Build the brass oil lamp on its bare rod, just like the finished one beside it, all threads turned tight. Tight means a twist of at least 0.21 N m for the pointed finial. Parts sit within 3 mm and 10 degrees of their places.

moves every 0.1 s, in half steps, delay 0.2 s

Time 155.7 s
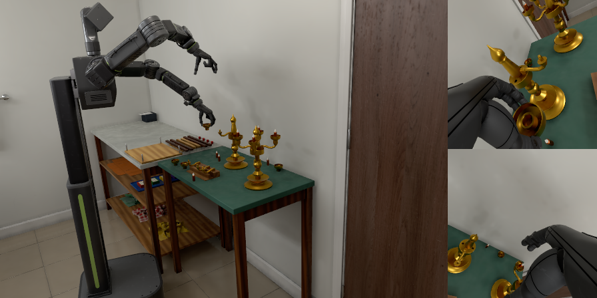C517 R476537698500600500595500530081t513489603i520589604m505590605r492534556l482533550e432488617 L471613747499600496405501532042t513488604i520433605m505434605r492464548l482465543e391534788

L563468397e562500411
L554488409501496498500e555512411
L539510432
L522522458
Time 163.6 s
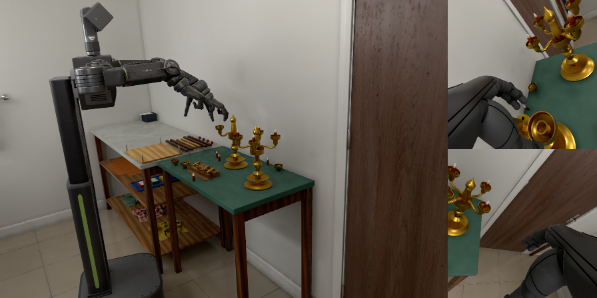C517 R471570602500600500600500495081t513489603i520589604m505590605r492534556l482533550e385526558 L488603722503600496405504530055t512494604i520427605m505427605r492467555l482467550e405532768

R493496504
hold
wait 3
R499514520502506501500t500504501i500493501m500496500
R499534541502512501500t500510501i500487501m500490500
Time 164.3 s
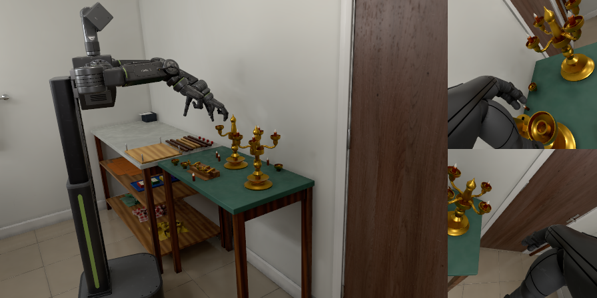C517 R470569602500600500600500495081t513489603i520589604m505590605r492534556l482533550e385526558 L488603722503600496405504530055t512494604i520427605m505427605r492467555l482467550e405532768

R500558568504518499500t500511501i500486501m500488500
R500574585507524498500t500513500i500489500m500488500
R501584596509526498500t500512500i500489500m500488500
R500586599509528498500t500512500i500489500m500488500
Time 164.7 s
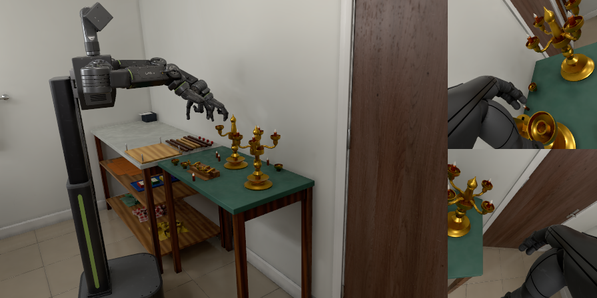C517 R470576609500600502599500488065t513500605i520575606m505579605r492534556l482533550e389527559 L488603722503600496405504530055t512494604i520427605m505427605r492467555l482467550e405532768

R499586601509528498500t500512500i500494500m500488500
R497588601509528496500t500504500i500495500m500495500
R497588601507528496500t500503500m500496500
R499588601507528496500
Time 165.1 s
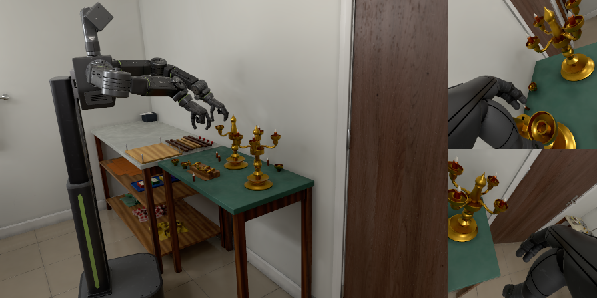C517 R471590626501600507596501473038t513514605i520564606m505564605r492534556l482533550e404531565 L488603722503600496405504530055t512494604i520427605m505427605r492467555l482467550e405532768

R499588601507528496500t501512498i500493499m500493498r500500498l501500499e588562588
R499590601509528496500t500501500i500499500m500499500r500500499l501500500e591540601
R497588601507530496500t499500500i500501500e594516613
R500586599508530494500t499496501r500500501e592504627
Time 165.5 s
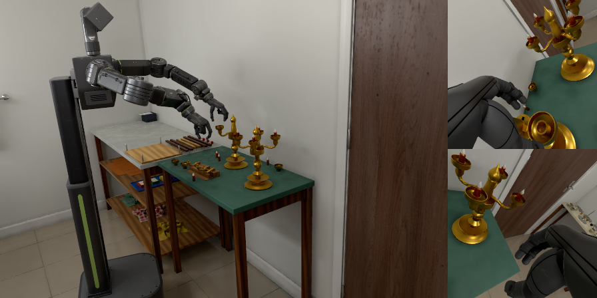C517 R472605642504599510591500457027t513520604i520559605m505560604r492534555l482533550e419540577 L488603722503600496405504530055t512494604i520427605m505427605r492467555l482467550e405532768

R500584598506528493500e581508636
R500586598506528493500e564522638
R500586599506528493500e548536644
R500586599508528494500e530550641
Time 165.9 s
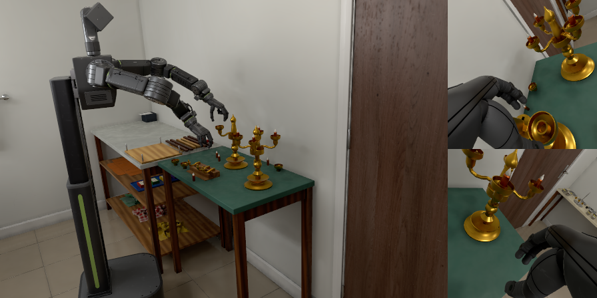C517 R472621659509599514582500443032t512517605i520562605m505562605r492534556l482533550e434543597 L488603722503600496405504530055t512494604i520427605m505427605r492467555l482467550e405532768

R499586601508528494500e513562636
R498586599506528493500e495572633
R498586599506528493500e479578631
R497584595506528493500e465578627
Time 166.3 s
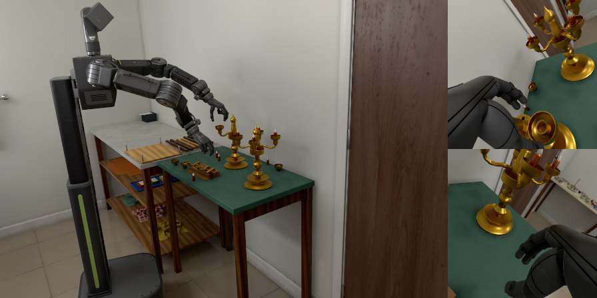C517 R473635675515598515572500431033t512517605i520562605m505562605r492534556l482533550e440550620 L488603722503600496405504530055t512494604i520427605m505427605r492467555l482467550e405532768

R498572582506524493500e461568614
R497558565504518495500
R496534538503512497500
R497516518
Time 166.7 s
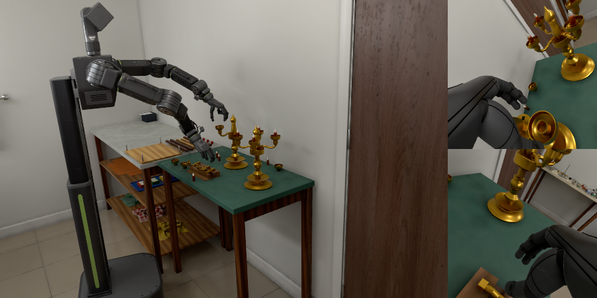C517 R473649691520597515561500420033t512517605i520562605m505562605r492534556l482533550e436563641 L488603722503600496405504530055t512494604i520427605m505427605r492467555l482467550e405532768

hold
hold
hold
hold
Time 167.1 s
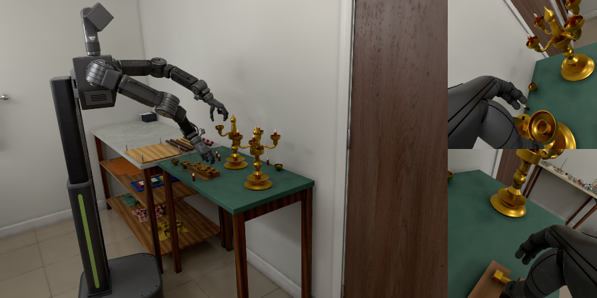C517 R473652694522596515557500418033t512517605i520562605m505562605r492534556l482533550e432567648 L488603722503600496405504530055t512494604i520427605m505427605r492467555l482467550e405532768

hold
hold
R497498497
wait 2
R499500498
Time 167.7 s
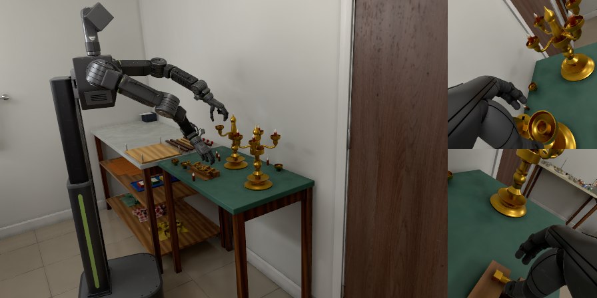C517 R473652694522596516557500418033t512517605i520562605m505562605r492534556l482533550e432567648 L488603722503600496405504530055t512494604i520427605m505427605r492467555l482467550e405532768

hold
hold
R498498499
R500506500t500507500i500494500m500495500
R505522505
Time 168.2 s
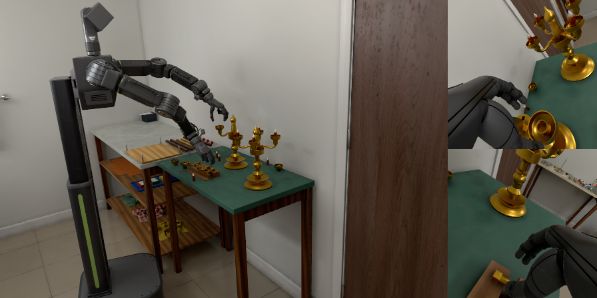C517 R473652694522596516557500418033t512517605i520562605m505562605r492534556l482533550e432567648 L488603722503600496405504530055t512494604i520427605m505427605r492467555l482467550e405532768

R508538508t500507500i500494500m500495500
R510546509t500505500i500494500m500495500
R507544506t500505500i500494500m500495500
R505534504t500505500i500494500m500495500
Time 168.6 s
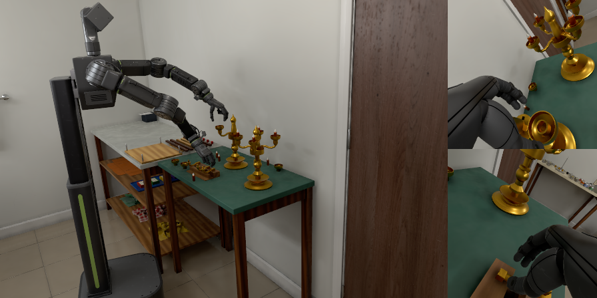C517 R474657695522596515557500418020t513524605i520555606m505556605r492534556l482533550e430569650 L488603722503600496405504530055t512494604i520427605m505427605r492467555l482467550e405532768

R504522501t500506500i500494500m500495500
R500512500t500506500i500494500m500495500
Rt500501499i500499499m500495499
Rt500505499i499496499m500499500
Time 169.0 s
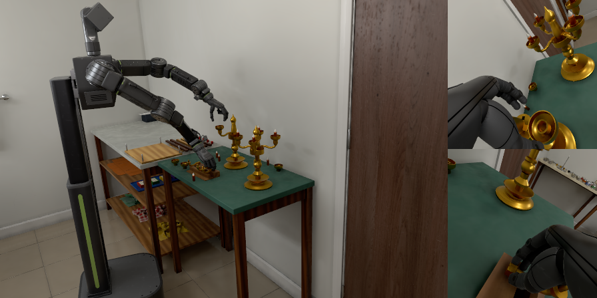C517 R476662696522596515557500418010t512528605i520550606m505550606r492534556l482533550e425573656 L488603722503600496405504530055t512494604i520427605m505427605r492467555l482467550e405532768

R498500499t501511496i498493497m500497498r500500499l500500499
Rt502517494i498490497m500494497r500500497l500500498
Rt502520493i498489496m499492496
Rl500500498
Rr500500498l501500498
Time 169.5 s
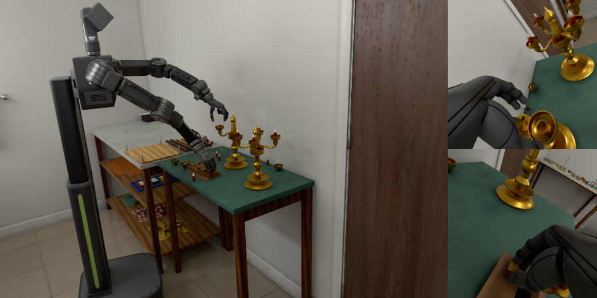C517 R476663696522596516557500418007t512529605i520549606m505549605r492534555l482533549e425574657 L488603722503600496405504530055t512494604i520427605m505427605r492467555l482467550e405532768

Rr500500498
Rr500500498l500500498
R498496499
R498490499r500500498l500500498
R498472499
R499450498e532468474
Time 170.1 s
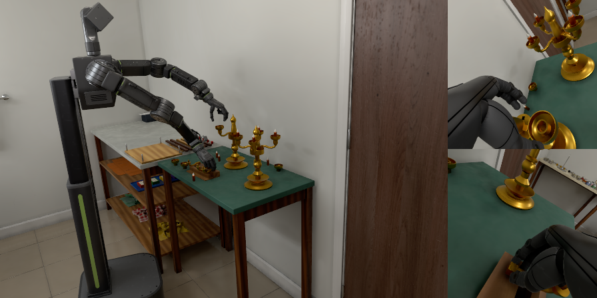C517 R476663696522596516557500418007t512530605i521549606m504549605r492534551l482533546e425574657 L488603722503600496405504530055t512494604i520427605m505427605r492467555l482467550e405532768

R495436488500494500500r500501498l500501499e544456454
R492430475502488501500e551450435
R486428451502478501500
R480426428502468501500
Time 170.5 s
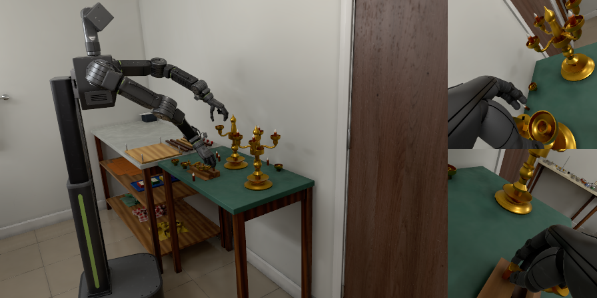C517 R476657696522596516558500419007t512530605i520549606m504549605r492534549l482533544e429570652 L488603722503600496405504530055t512494604i520427605m505427605r492467555l482467550e405532768

R474422412501460502500
R472420403503456503500r499501499l500501499e529422357
R471418401503454505500e514418357
R467420400501454504500e498418356
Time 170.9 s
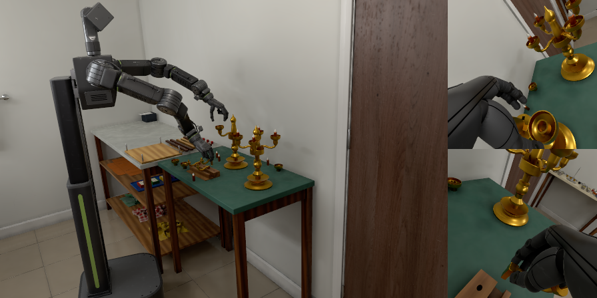C517 R473645686519596520570501429007t512530605i520548606m504549605r492535548l482534544e437560634 L488603722503600496405504530055t512494604i520427605m505427605r492467555l482467550e405532768

R465420399501454504500e481420358
R465418399499454504500e462424357
R463418399499454504500e439436351
R463418401499454504500e418446351
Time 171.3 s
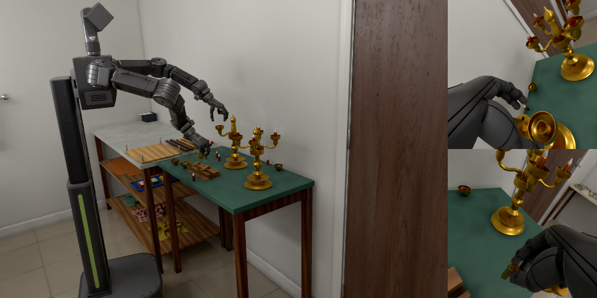C517 R469632670511596525586503449007t512530605i520548606m504549605r491535547l482535543e438546610 L488603722503600496405504530055t512494604i520427605m505427605r492467555l482467550e405532768

R461418400499454504500e397454354
R460418402499454502500e380458364
R458418404498454501500
R455420405498454499500
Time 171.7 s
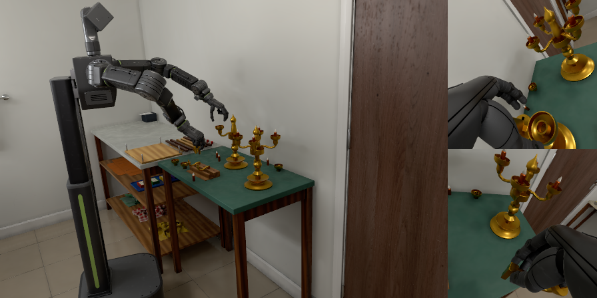C517 R463619653503596526596505473007t512530605i520548606m504549605r491535547l482535543e427536584 L488603722503600496405504530055t512494604i520427605m505427605r492467555l482467550e405532768

R452420408498456499500
R450422410499454498500
R449422414497454495500
R447424413497454495500t504519493i497489496r500501500
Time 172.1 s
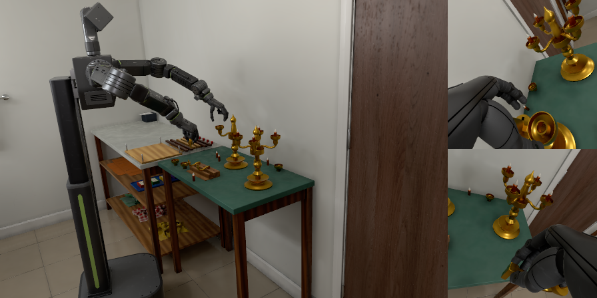C517 R456605637495597525600505499007t512530605i520548606m504549605r491535547l482535543e402531565 L488603722503600496405504530055t512494604i520427605m505427605r492467555l482467550e405532768

R444426416498456493500
R442430422500456494500
R448438434500462494500
R458450449499470496500
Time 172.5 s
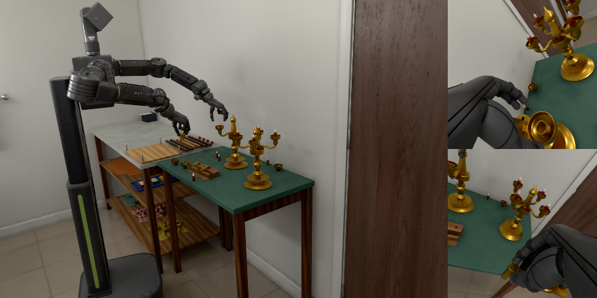C517 R448593622492597522597503524007t512530605i520549606m504549605r491536547l482535543e375532557 L488603722503600496405504530055t512494604i520427605m505427605r492467555l482467550e405532768

R472470467499480498500
hold
hold
hold
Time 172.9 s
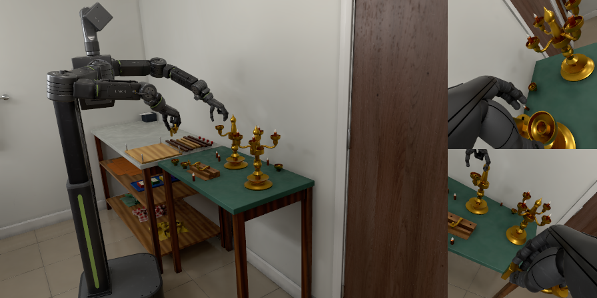C517 R440584613491598520591500541007t512530605i519549606m504549605r491536547l482535543e360530557 L488603722503600496405504530055t512494604i520427605m505427605r492467555l482467550e405532768

hold
hold
hold
hold
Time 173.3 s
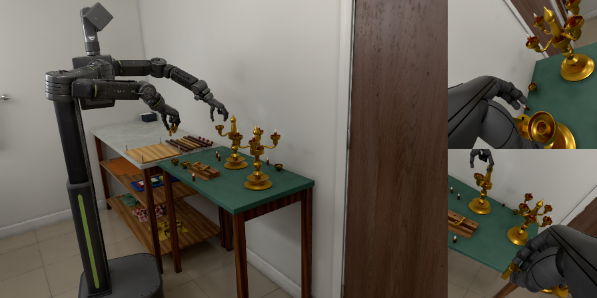C517 R440584612491598520590500543007t512530605i519549606m504549605r491536547l482535543e359530557 L488603722503600496405504530055t512494604i520427605m505427605r492467555l482467550e405532768

R495498505
hold
hold
hold
hold
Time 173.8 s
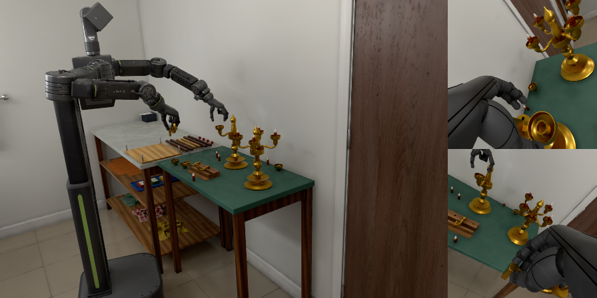C517 R440584612491598520590500543007t512530605i519549606m504549605r491536547l482535543e359529557 L488603722503600496405504530055t512494604i520427605m505427605r492467555l482467550e405532768

B500500502
R498498501 B501499508
Re504510501 B503497518
B505495528
B506494536
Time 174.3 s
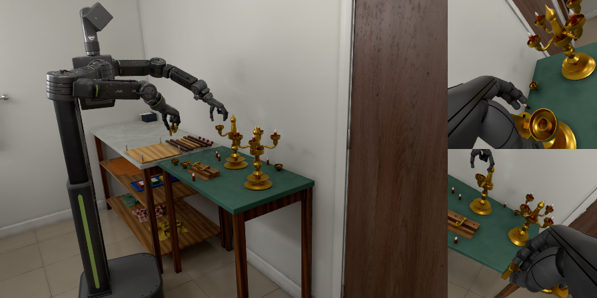C517 R441584614490598520589500545007t512530605i519549606m504549605r491536547l482535543e360529557 L487602724503600496404504529055t512494604i520427605m505427605r492467555l482467550e404532769

Rt503518493 B507493544
B508492552
B510491560
B511490566
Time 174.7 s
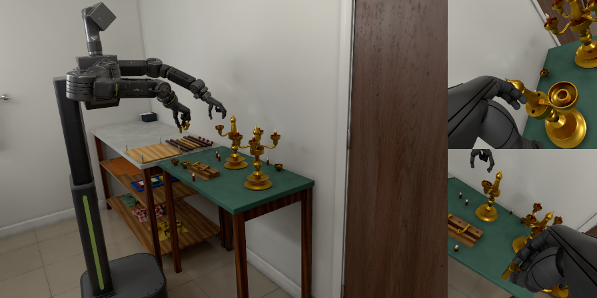C517 R452584625488598519584500555007t512530605i519549606m504549605r491536547l482535543e376531559 L485603740504600496402504518055t512494604i520427605m505427605r492467555l482467550e398532774

B512489571
B512488575
B513488579
B513488581
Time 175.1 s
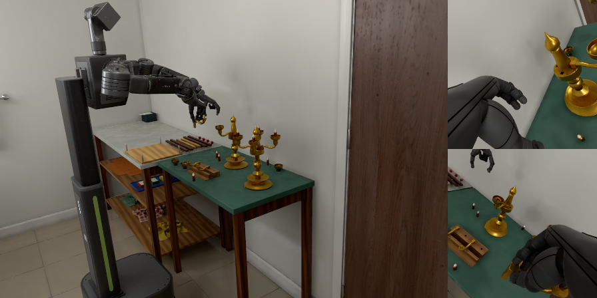C517 R466584647484598516571500571007t512530605i519549606m504549605r491536547l482535543e404531566 L475603766504600497400504497055t512494604i520427605m505427605r492467555l482467550e384532782

B514488582
B514487582
B513487581
B513488578
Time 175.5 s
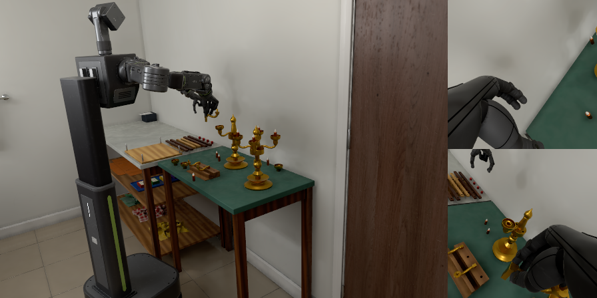C517 R477584676481598511552500586007t512530605i519549606m504549605r491536547l482535543e435531583 L457603795505600498404504473055t512494604i520427605m505427605r492467555l482467550e365532787

B513489575
B512489570
B510490565
B509491559
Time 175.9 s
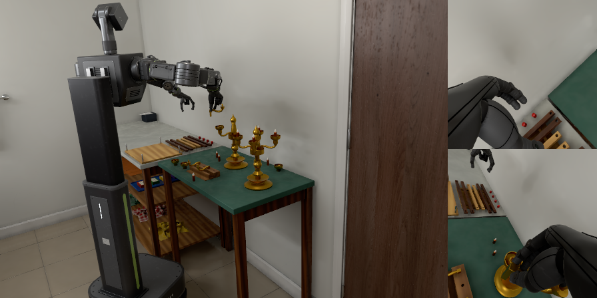C517 R481584706479598507531500595007t512530605i519549606m504549605r491536547l482535543e462531606 L434603817505600500413504452055t512494604i520427605m505427605r492467555l482467550e345532788

B508492552
Rt502518494 B507493544
B506494536
B505496527
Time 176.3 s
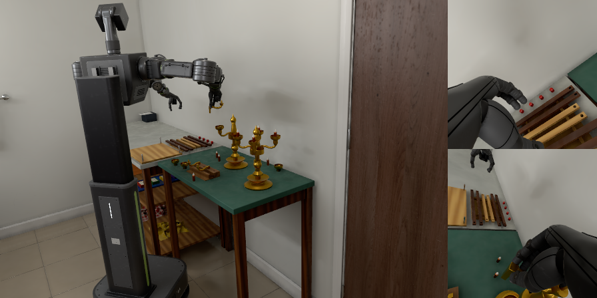C517 R478584728478598503514500599007t512530605i519549606m504549605r491536547l482535543e478531627 L414603829505600500422504438055t512494604i520427605m505427605r492467555l482467550e331532786

B503497517
B501498508
B505495502
B513488500
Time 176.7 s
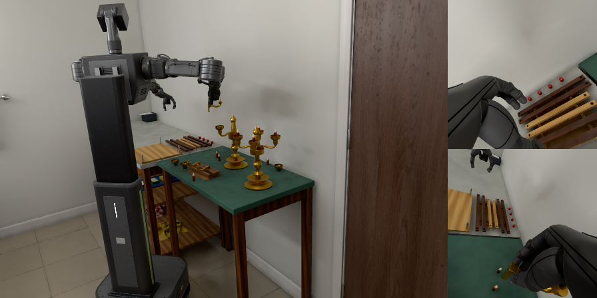C517 R477584737478598501507500600007t511530605i519548606m504549605r491536547l482535543e485531639 L405603834505600501427504432055t512494604i520427605m505427605r492467555l482467550e324532784

B519481499
B518482500
B510490500
hold
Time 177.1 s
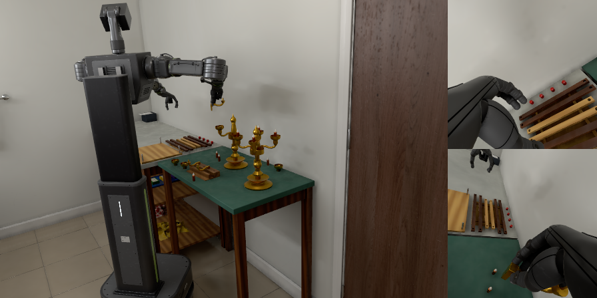C517 R482584741478598502507500600007t511530605i519548606m504549605r491536547l482535543e490531643 L411602837505600501427505432055t512494604i520427605m505427605r492467555l482467550e330532787

hold
hold
hold
L507504504500500500500
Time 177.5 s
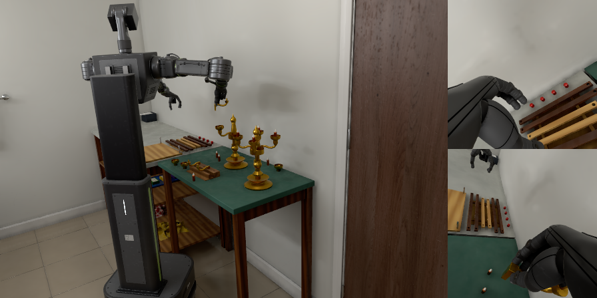C517 R485584742478598502507500600007t511530605i519548606m504549605r491536547l482535543e493531644 L413602839505600501427504432055t512494604i520427605m505427605r492467555l482467550e331532789

hold
hold
hold
hold
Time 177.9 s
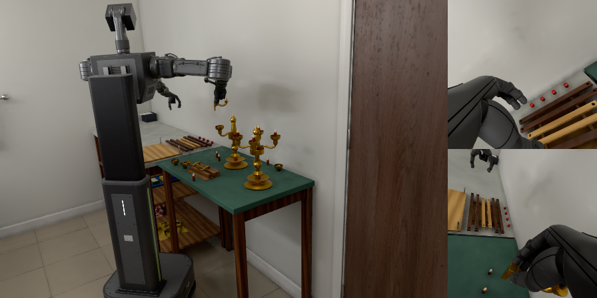C517 R486585743478597501507500600007t511530605i519548606m504549605r491536547l482535543e493531645 L414603839505600501427504432055t512494604i520427605m505427605r492467555l482467550e332532789

hold
hold
hold
R520506503499490502500 L500500500
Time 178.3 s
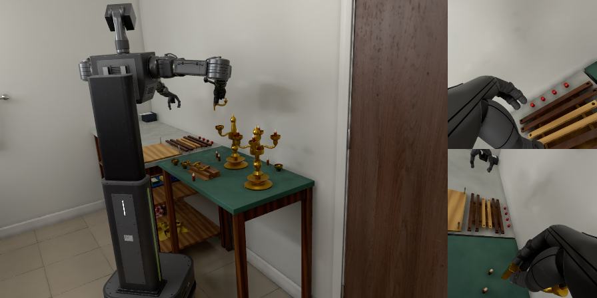C517 R485584742478598502507500600007t511530605i519548606m504549605r491536547l482535543e493531644 L413602839506600501427505432055t512494604i520427605m505427605r492467555l482467550e332532789

R540512505499480504500
R573520507498470506500
R598524512500462508500
R621528514502462509500
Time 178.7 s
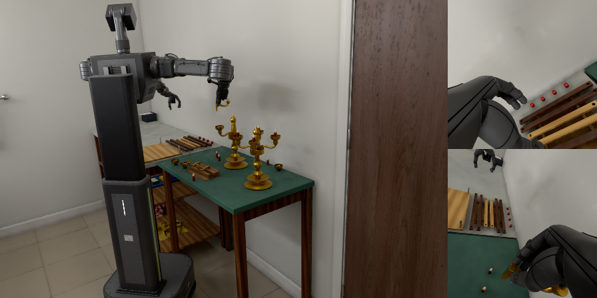C517 R489586743476597499500501600007t511530605i519548606m504549605r491536547l482535543e494531646 L413603839505600501427505432055t512494604i520427605m505427605r492467555l482467550e332532789

R628538510504462509500
R615556498505462504500
R592578484507462496500
R547594465508462488500
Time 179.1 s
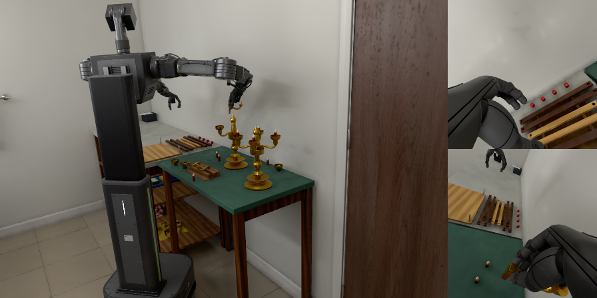C517 R508591745471596494479500598007t511530605i519548606m504549605r491536547l482535543e500532657 L413603839505600501427505432055t512494604i520427605m505427605r492467555l482467550e332532789

R510602457507464481500e509510529
R488594459505474483500e505508518
R485576473504484486500e507502521
R488548484500492492500t504518493i499489496e509494521
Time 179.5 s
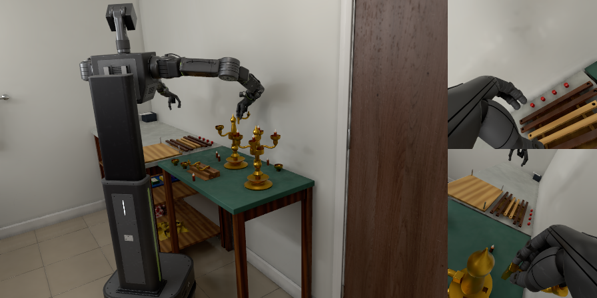C517 R517607740478597492458497591007t511530605i519548606m504549605r491536547l482535543e504533666 L413603839505600501427505432055t512494604i520427605m505427605r492467555l482467550e332532789

R493524494e505498518
hold
hold
hold
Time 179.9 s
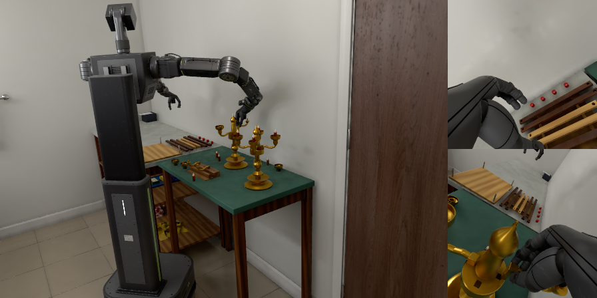C517 R516616738482598492454499589007t512529605i521548606m504549605r491536547l482535543e505533668 L413603839505600501427505432055t512494604i520427605m505427605r492467555l482467550e332532789

hold
R491498494502502499500
R488500492505506497500
R488502492
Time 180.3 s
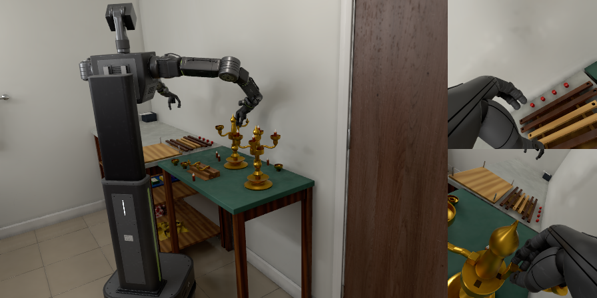C517 R516616738482598492454499589007t512529605i521548606m504549605r491536547l482535543e505533668 L413603839505600501427505432055t512494604i520427605m505427605r492467555l482467550e332532789

R491504494
R495506496
R496510499
hold
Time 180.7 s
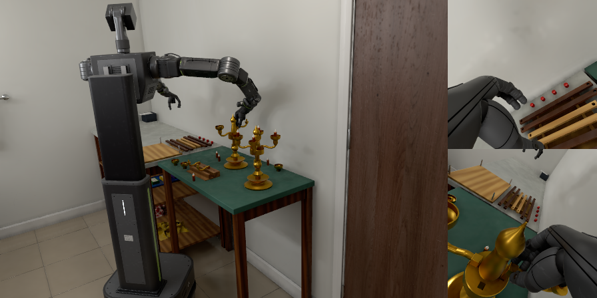C517 R514617737483598494456498590007t512529605i521548606m504549605r491536547l482535543e504533666 L413603839505600501427505432055t512494604i520427605m505427605r492467555l482467550e332532789

hold
hold
hold
hold
hold
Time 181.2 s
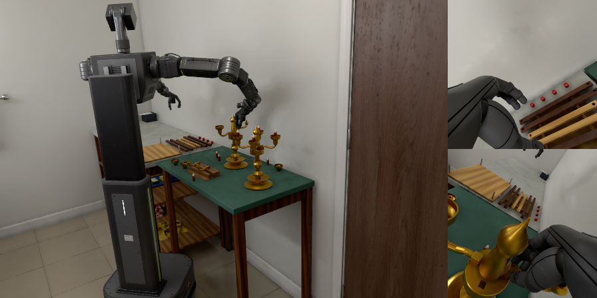C517 R514618737483598494456498590007t512529605i521548606m504549605r491536547l482535543e504533667 L413603839505600501427505432055t512494604i520427605m505427605r492467555l482467550e332532789

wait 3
R496508499
R496518499
R498524499
R498522499
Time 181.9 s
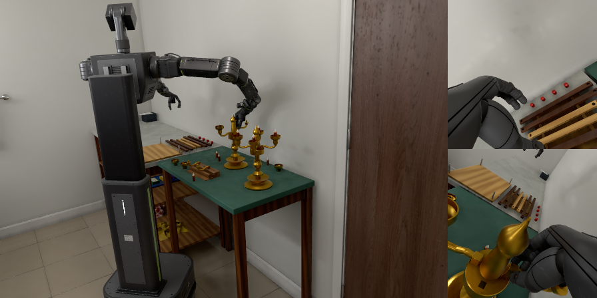C517 R514618737483598494456498590007t512529605i521548606m504549605r491536547l482535543e504533667 L413603839505600501427505432055t512494604i520427605m505427605r492467555l482467550e332532789

R499514498
hold
hold
hold
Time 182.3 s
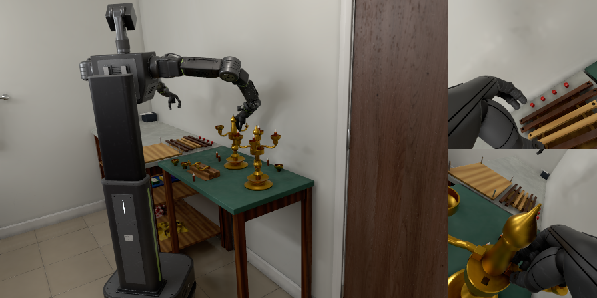C517 R514622737483598494456498590007t512529605i521548606m504549605r491536547l482535543e505533670 L413603839505600501427505432055t512494604i520427605m505427605r492467555l482467550e332532789

Rt504518493m500491495
hold
Rt502509497i498494498m500496498
R496496499t499500500i500500501m499500500e504494507
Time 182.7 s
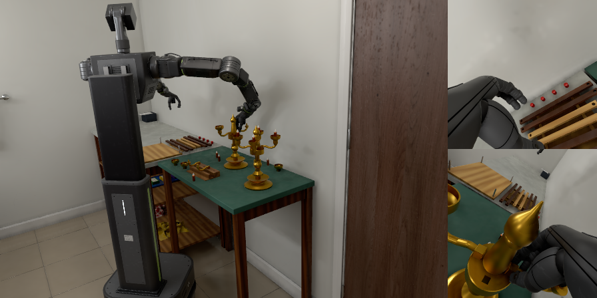C517 R514623737483598494456498590007t512529605i521548606m505549605r491536547l482535543e505533671 L413603839505600501427505432055t512494604i520427605m505427605r492467555l482467550e332532789

R496492499t500499500i500501500m500501500e503492505
R498488499t500499500i500501499m500502500e501492502
R502474499t500499500i500502499m500502500e498494491
R506452500500502500500t500498500i500503500m500503500e495496480
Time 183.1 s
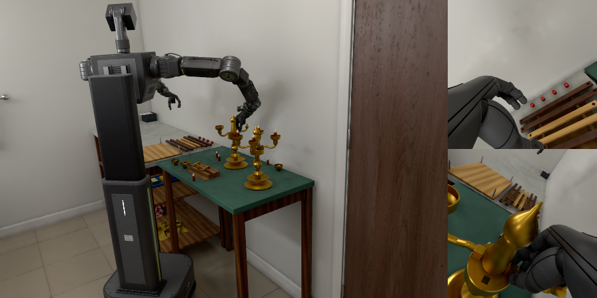C517 R514623737483598494456498590010t511528605i521549607m504550605r491536547l482535543e506533671 L413603839505600501427505432055t512494604i520427605m505427605r492467555l482467550e332532789

R513430497500508500500t500493500i500509500m500508500r500498502l500499502e490492462
R522416496499520502500t501488499i500513499m500513500r500499503l501498503
R530412489498530501500t501485499i499516499m501517500r500498506l500498504
R535414487498540501500t501483500i499517500m501518500
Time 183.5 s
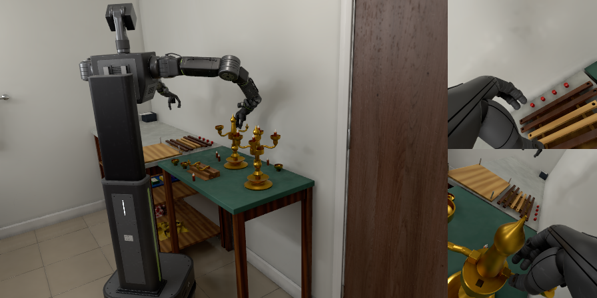C517 R516616738483598495457498590016t512525605i521553606m504554605r491536548l482535543e505532667 L413603839505600501427505432055t512494604i520427605m505427605r492467555l482467550e332532789

R534422482499544502500t500482500i500517500m501518500r500500503
R532430480499548502500i500512500m500511500r500500502l501500501
R531438479499548502500r500500502l501500501
R526446480499548502500l501500501
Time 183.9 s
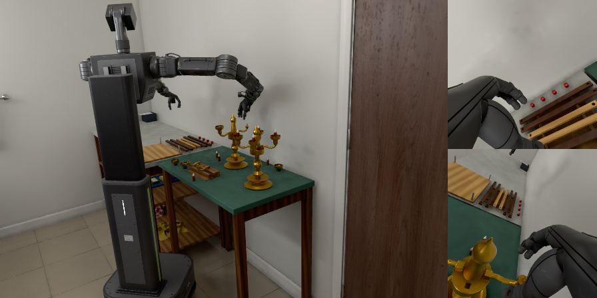C517 R521602736482598497476498597057t513506605i520574606m505575606r491534553l481533547e501529658 L413603839505600501427505432055t512494604i520427605m505427605r492467555l482467550e332532789

R524452480500548500500l500500501
R520460479498548499500l500500502
R516466478498548499500
R515474477498548499500
